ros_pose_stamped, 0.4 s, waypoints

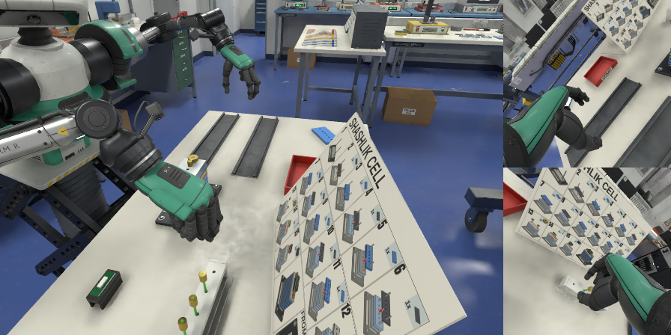R 566 -218 141, 2 -1 -100, 99 13 2, 15, tips 15 26 124, 15 68 125, 7 44 74, -10 41 66, -22 40 59. L 414 322 183, 1 -1 -100, -98 20 -1, 77, tips 15 -1 124, 24 -93 126, 6 -93 125, -10 -40 66, -21 -39 60. Base. Camera 776 -516 496, -30 78 -54, 93 36 0
right_pose: {position: {x: 0.5664, y: -0.2183, z: 0.1405}, orientation: {x: 0.658, y: 0.753, z: 0.004, w: 0.010}}
right_gripper: {position: 0.0150}
right_thumb: {thumb_x: 0.0149, thumb_y: 0.0259, thumb_z: 0.1245}
right_index: {index_x: 0.0148, index_y: 0.0681, index_z: 0.1253}
right_middle: {middle_x: 0.0067, middle_y: 0.0438, middle_z: 0.0740}
right_ring: {ring_x: -0.0102, ring_y: 0.0407, ring_z: 0.0661}
right_little: {little_x: -0.0217, little_y: 0.0401, little_z: 0.0586}
left_pose: {position: {x: 0.4138, y: 0.3223, z: 0.1833}, orientation: {x: 0.631, y: -0.776, z: 0.006, w: 0.000}}
left_gripper: {position: 0.0768}
left_thumb: {thumb_x: 0.0152, thumb_y: -0.0010, thumb_z: 0.1242}
left_index: {index_x: 0.0238, index_y: -0.0930, index_z: 0.1256}
left_middle: {middle_x: 0.0058, middle_y: -0.0926, middle_z: 0.1253}
left_ring: {ring_x: -0.0098, ring_y: -0.0398, ring_z: 0.0663}
left_little: {little_x: -0.0215, little_y: -0.0393, little_z: 0.0599}
base: {forward: 0.0000, left: 0.0000, turn_left: 0.000}

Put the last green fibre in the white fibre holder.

right_pose: {position: {x: 0.4747, y: -0.0808, z: 0.1418}, orientation: {x: 0.657, y: 0.754, z: 0.000, w: 0.005}}
right_gripper: {position: 0.0152}
right_thumb: {thumb_x: 0.0150, thumb_y: 0.0258, thumb_z: 0.1245}
right_index: {index_x: 0.0146, index_y: 0.0678, index_z: 0.1252}
right_middle: {middle_x: 0.0066, middle_y: 0.0440, middle_z: 0.0745}
right_ring: {ring_x: -0.0103, ring_y: 0.0408, ring_z: 0.0663}
right_little: {little_x: -0.0217, little_y: 0.0391, little_z: 0.0596}
left_pose: {position: {x: 0.4138, y: 0.3225, z: 0.1832}, orientation: {x: 0.631, y: -0.776, z: 0.006, w: 0.000}}
left_gripper: {position: 0.0771}
left_thumb: {thumb_x: 0.0153, thumb_y: -0.0009, thumb_z: 0.1242}
left_middle: {middle_x: 0.0058, middle_y: -0.0924, middle_z: 0.1253}
left_ring: {ring_x: -0.0098, ring_y: -0.0397, ring_z: 0.0663}
left_little: {little_x: -0.0213, little_y: -0.0393, little_z: 0.0599}
base: {forward: -0.0001, left: 0.0000, turn_left: 0.000}
